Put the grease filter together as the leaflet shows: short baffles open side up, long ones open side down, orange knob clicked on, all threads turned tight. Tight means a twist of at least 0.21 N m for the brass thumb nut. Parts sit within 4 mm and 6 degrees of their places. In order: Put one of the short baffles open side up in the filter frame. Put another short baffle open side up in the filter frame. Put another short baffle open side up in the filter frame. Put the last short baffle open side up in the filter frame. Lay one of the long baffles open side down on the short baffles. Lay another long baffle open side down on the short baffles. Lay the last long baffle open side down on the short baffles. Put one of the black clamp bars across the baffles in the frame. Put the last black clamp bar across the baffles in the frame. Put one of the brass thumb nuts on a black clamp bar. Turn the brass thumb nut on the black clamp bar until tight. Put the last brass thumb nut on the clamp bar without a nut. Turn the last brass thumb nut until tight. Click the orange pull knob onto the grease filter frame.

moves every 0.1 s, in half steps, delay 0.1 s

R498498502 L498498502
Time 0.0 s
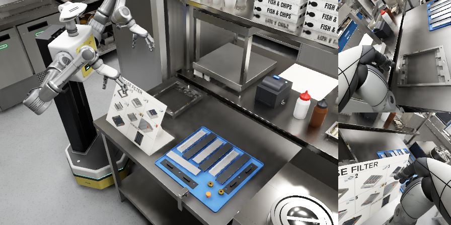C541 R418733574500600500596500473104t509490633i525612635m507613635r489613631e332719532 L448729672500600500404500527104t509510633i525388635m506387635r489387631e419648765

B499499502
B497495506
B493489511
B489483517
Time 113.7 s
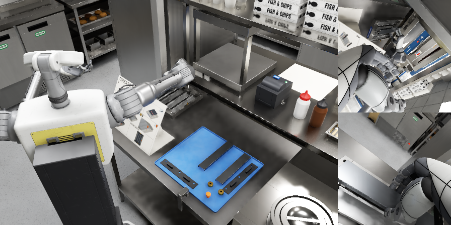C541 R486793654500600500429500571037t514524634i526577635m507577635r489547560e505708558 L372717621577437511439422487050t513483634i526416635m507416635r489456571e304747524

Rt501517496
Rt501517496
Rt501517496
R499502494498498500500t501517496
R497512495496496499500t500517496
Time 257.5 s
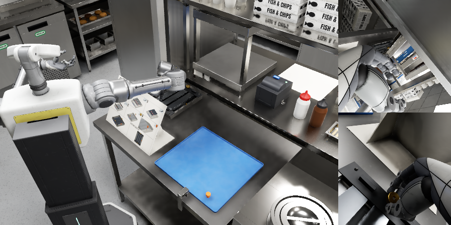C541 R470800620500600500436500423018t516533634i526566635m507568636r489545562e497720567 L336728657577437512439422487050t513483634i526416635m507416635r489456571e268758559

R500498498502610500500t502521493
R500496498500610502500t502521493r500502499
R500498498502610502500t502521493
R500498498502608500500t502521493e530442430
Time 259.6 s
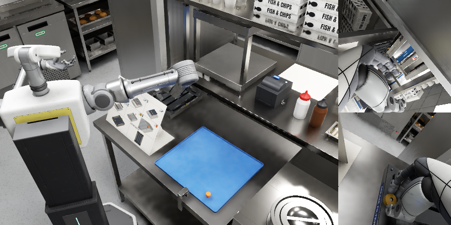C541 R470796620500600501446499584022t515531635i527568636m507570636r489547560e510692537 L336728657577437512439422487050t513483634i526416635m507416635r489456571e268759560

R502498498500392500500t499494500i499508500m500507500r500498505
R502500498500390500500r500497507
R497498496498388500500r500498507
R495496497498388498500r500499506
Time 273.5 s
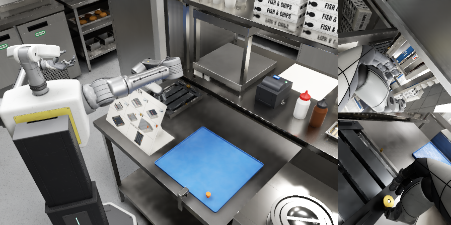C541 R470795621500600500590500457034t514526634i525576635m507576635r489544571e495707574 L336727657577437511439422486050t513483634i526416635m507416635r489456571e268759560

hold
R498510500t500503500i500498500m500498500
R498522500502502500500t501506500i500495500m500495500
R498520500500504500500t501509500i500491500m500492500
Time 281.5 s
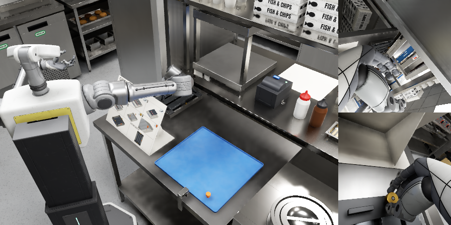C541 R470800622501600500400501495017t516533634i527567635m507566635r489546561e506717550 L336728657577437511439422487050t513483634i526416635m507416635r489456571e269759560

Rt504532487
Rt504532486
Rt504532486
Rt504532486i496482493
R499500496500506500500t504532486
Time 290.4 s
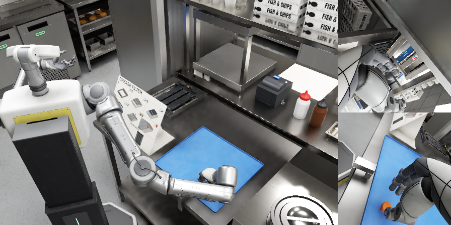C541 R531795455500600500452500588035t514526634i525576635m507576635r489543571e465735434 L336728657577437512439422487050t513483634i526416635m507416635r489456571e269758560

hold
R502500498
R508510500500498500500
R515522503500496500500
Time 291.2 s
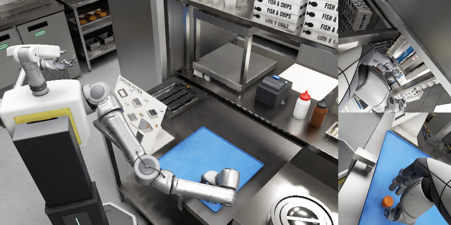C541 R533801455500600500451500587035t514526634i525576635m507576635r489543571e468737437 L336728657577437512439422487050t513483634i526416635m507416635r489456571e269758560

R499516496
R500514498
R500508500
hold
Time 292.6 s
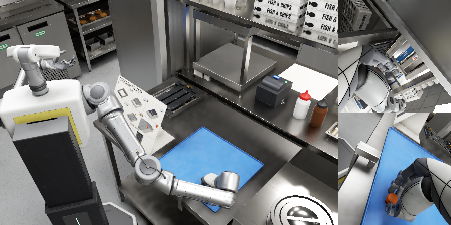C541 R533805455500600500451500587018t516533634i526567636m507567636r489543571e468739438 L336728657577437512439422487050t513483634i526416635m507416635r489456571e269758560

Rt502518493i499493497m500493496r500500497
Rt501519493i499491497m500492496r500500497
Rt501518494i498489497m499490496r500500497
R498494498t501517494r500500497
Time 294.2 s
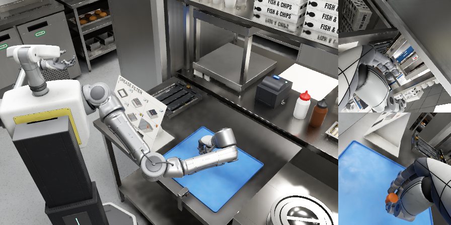C541 R533785499500600499447501585015t516535633i525567635m506566635r488547560e475740444 L336728657577437512439422487050t513483634i526416635m507416635r489456571e269758560

R507468603502480500500t500518494e560494561
R511460600502474500500t500518494e566488570
R515452589500468500500t500518494
R515446581500464500500t500518494
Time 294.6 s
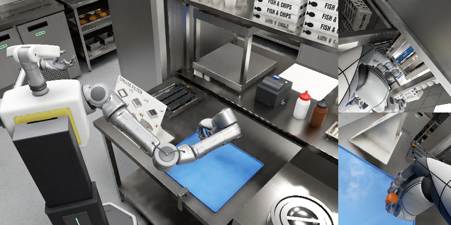C541 R535779523501600500434501576015t516535633i525567635m506566635r488547560e488739457 L336728657577437512439422487050t513483634i526416635m507416635r489456571e269758560

R511446581502466500500t500518494
R506454587502472500500t500518494
R496470597500482500500t500518494
R485486603t499518494
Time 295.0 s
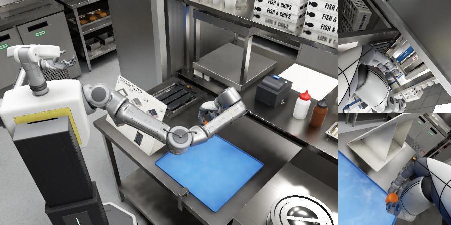C541 R538768542500600500418500557015t516535633i525567635m506566635r488547560e501731474 L336728657577437512439422487050t513483634i526416635m507416635r489456571e269758560

R475500605502504500500t499518494e523494563
R470510602502510500500t499518494e514506556
R466518599502516500500t499518494
R464524600502522500500t499518494
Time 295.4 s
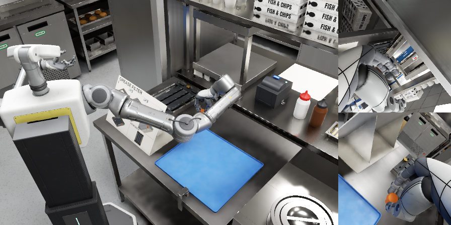C541 R533768565500600499418501557015t516535633i525567635m506566635r488547560e507730488 L336728657577437512439422487050t513483634i526416635m507416635r489456571e269758560

R461530598502524500500t499518494
R461532596502526500500t499518494
R459532595504526499500t499518494
R459532595504526499500t499518494e491536555
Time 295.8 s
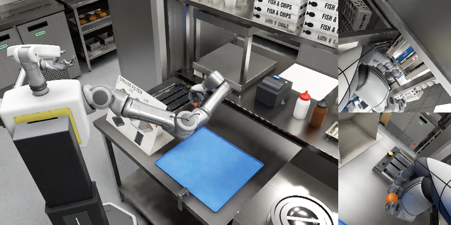C541 R526774587500600498428501570015t516535633i525567635m506566635r488547560e507735500 L336728657577437512439422487050t513483634i526416635m507416635r489456571e269758560

R461532596504526499500t499518494e490536559
R461534594502526500500t498518494e488532562
R465536585502524500500t498518494
R471538574504520499500t498518494
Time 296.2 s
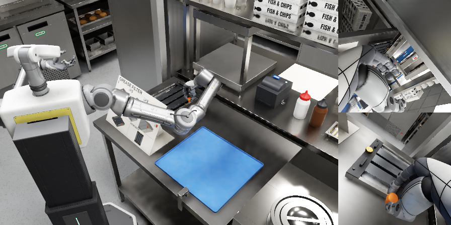C541 R517782609500600498443501582015t516535633i525567635m506566635r488547560e506742512 L336728657577437512439422487050t513483634i526416635m507416635r489456571e269759560

R481538553t498518494
R489536533502504500500t498518494
R493522516t498518494
R496506503502502500500t498518494
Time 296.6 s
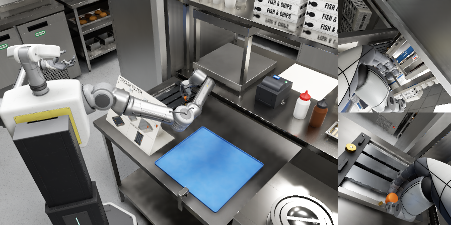C541 R513790622500600499450501587015t516535633i525567635m506566635r488547560e503746521 L336728657577437512439422487050t513483634i526416635m507416635r489456571e269759560

Rt498518494
Rt498518494
R497498496t498518494
Rt498517494
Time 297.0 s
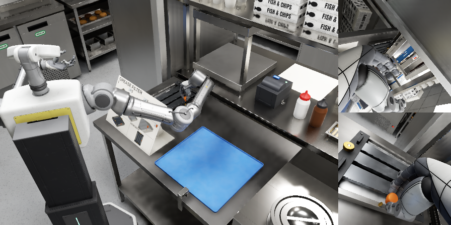C541 R513791622500600500451501587015t516535633i525567635m506566635r488547560e503746522 L336728657577437512439422487050t513483634i526416635m507416635r489456571e269759560

R497506496t497517494
R494518493t497518494
R492524491500500502500t497518494
R495518495t497518494
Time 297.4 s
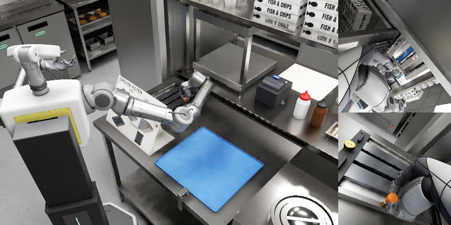C541 R513793622500600500451501587015t516535633i525567635m506566635r488547560e502748521 L336728657577437512439422487050t513483634i526416635m507416635r489456571e269759560

R497510496t497517494
R497510496t497517494
R498510498t497517494
R500510498t497518494
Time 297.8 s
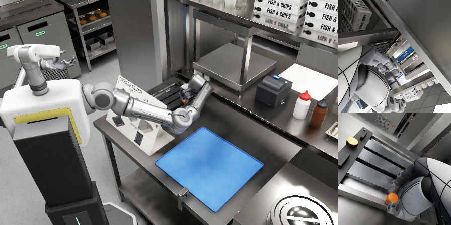C541 R512797621500600500451500587015t516535633i525567635m506566635r488547560e501749521 L336728657577437512439422487050t513483634i526416635m507416635r489456571e269759560

R500508498t497518494
Rt497518494
Rt497518494
Rt496518494
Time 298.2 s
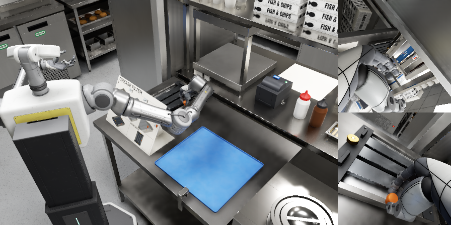C541 R512799622500600500451500587015t516535633i525566635m506565635r488547560e501750521 L336728657577437512439422487050t513483634i526416635m507416635r489456571e269758560

Rt496518494
Rt498528488i498485494m500488494
R497504496t500536483i497481492m500484492
R498508498t500537483i497480492
R498510498t500537482m499483492
R497516496t500537482
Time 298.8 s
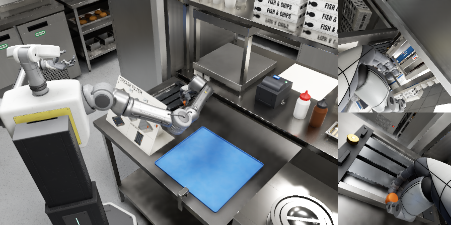C541 R512799622500600500451500587014t516535633i525566635m507565634r488547560e501750521 L336727657577437512439422486050t513483634i526416635m507416635r489456571e269758560

R498522498t500537482
R500526498t505538482m499482491
R500528498t505538482
Rt505538482
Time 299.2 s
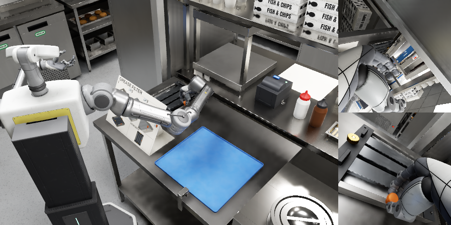C541 R512799622500600501451499587013t516535633i525565635m506564634r488547560e500751522 L336727656577437511439422486050t513483634i526416635m507416635r489456571e269758560

R500528498t505538482
Rt505538482
Rt505538481
Rt505539481
Rt505539482
Rt505539482m500484492
R500522498t505539482
R500514498t505539482
R497506496t505539482
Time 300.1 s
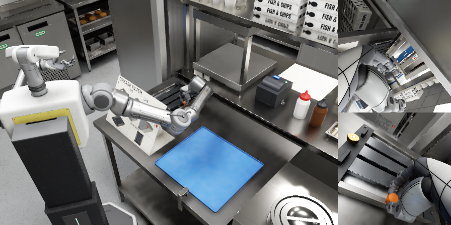C541 R512799622500600500451500587013t516535633i525565635m506564633r488547560e501751522 L335727656577437511439422486050t513483634i526416635m507416635r489456571e269758560

R497498496500500500500t505539482
R498494498t505539482e496504501
R498492498t505538482m499483492
R498492498t505538482
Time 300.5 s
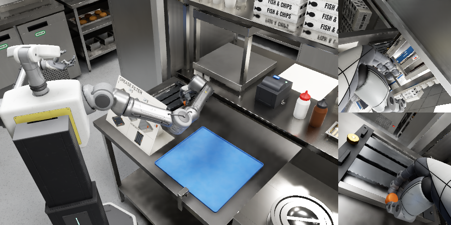C541 R512799622500600500451500587013t516535633i525565635m507564634r488547560e501751521 L336728657577438512439422487050t513483634i526416635m507416635r489456571e269758560

Rt505538482m499482491
Rt505538482
Rt505538482
Rt505538482
Rt505538482
Rt505538482
Rt502520493i498490497m499490496
R497498496t500499500i500499500m500499500
Ri500501500m500501500
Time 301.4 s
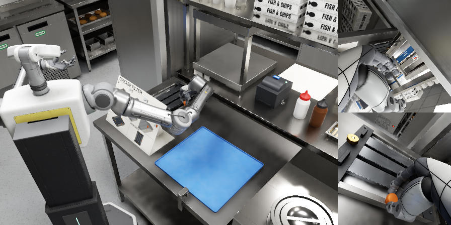C541 R512799622500600500451500587015t516535633i525566635m507565635r488547560e501751521 L336728657577437512439422487050t513483634i526416635m507416635r489456571e269758560

hold
R499496496t500501500i500501500m500501500
R500490498t500500499i500501500
R500474498t499496499i500505499m500505499
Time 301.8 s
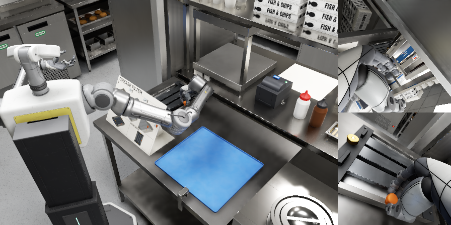C541 R512799622500600500451500587019t516532634i526567635m507567635r488547560e501751521 L336728657577437512439422487050t513483634i526416635m507416635r489456571e269758560

R497454496t499492500i500509500m500509500r500498505
R501436485500498500500t498490501i500511500m500511500r500499505
R509420467500494500500t499494501i500506501r501499506
R518416447500490500500r501499506e519464472
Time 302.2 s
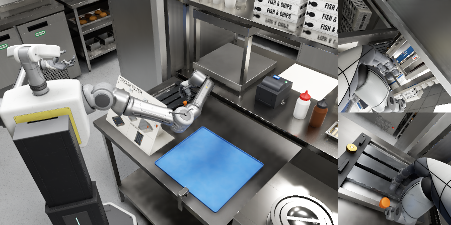C541 R513788620500600500450500587037t514524634i526577635m507577635r489545565e503746520 L336728657577437512439422487050t513483634i526416635m507416635r489456571e269758560

R526428427500486500500
R529442414500482500500r500499504
R532452407498480500500r500499502
R533456405498478500500
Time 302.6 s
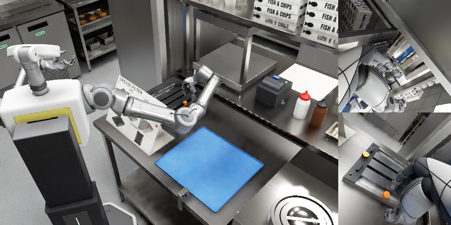C541 R519773604501600501440500580040t514523634i526578636m507579635r489544571e507739509 L336728657577437511439422487050t513483634i526416635m507416635r489456571e269758560

R533460403498478500500e505478454
R532464407498478502500e502482461
R529468414498480502500
R526474427498484500500
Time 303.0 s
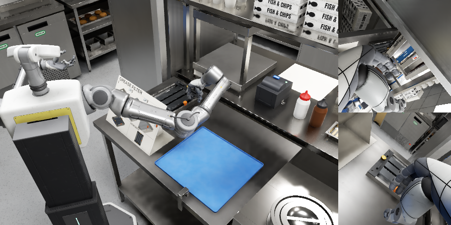C541 R526765585500600501428499570039t514523634i526578636m507579635r489543571e508734498 L336728657577437512439422487050t513483634i526416635m507416635r489456571e269758560

R520480441498486498500
R512486461
R505492483498496500500
hold
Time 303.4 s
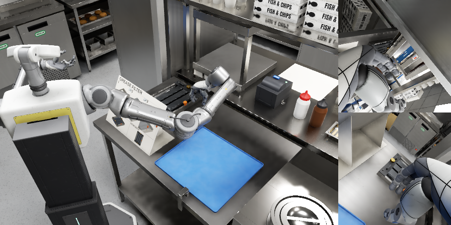C541 R530761574500600501423500564039t514523634i526578636m507579635r489543571e508730492 L336728657577437512439422487050t513483634i526416635m507416635r489456571e269758560

hold
hold
hold
hold
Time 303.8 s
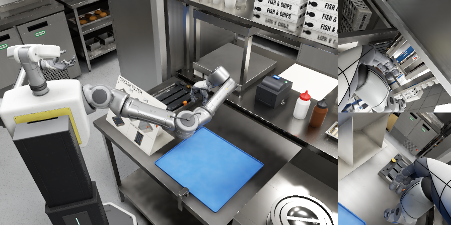C541 R530761574500600500423500563039t514523634i526578636m507579635r489543571e508729492 L336728657577437512439422487050t513483634i526416635m507416635r489456571e269758560

R497498496
hold
hold
hold
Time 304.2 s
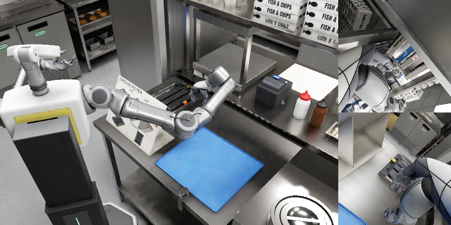C541 R530761574500600500423500563039t514523634i526578636m507579635r489543571e508729492 L336728657577437512439422487050t513483634i526416635m507416635r489456571e269758560

hold
hold
hold
hold
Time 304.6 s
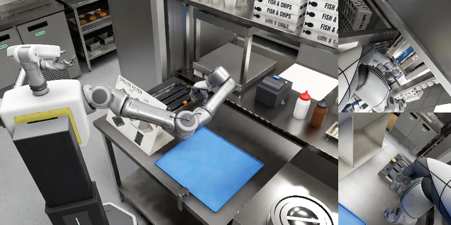C541 R530761574500600500423500563039t514523634i526578636m507579635r489543571e508729492 L336728657577437512439422487050t513483634i526416635m507416635r489456571e269758560

done
